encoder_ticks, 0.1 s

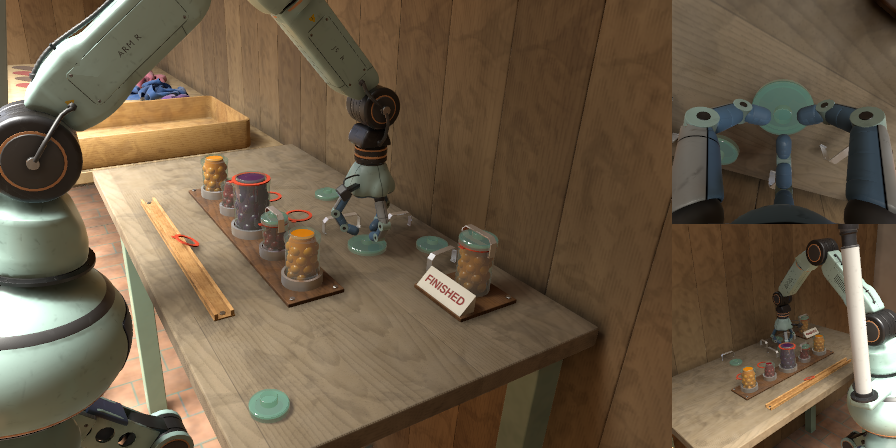R joints 3 32 97 0 41 -90, 498 -30 26, 0 -1 -100, 6 100 -1, 31, tips 0 -24 133, 21 12 133, -20 11 133. Torso joints 216. Base. Camera -39 -840 491, 45 79 -42, 87 -49 2
2083,2410,3151,2051,2515,1023,31,0,-24,133,21,12,133,-20,11,133,216,0,0,2048

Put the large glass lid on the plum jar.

2084,2418,3156,2056,2498,1025,31,0,-23,133,21,12,133,-21,11,133,216,0,0,2048
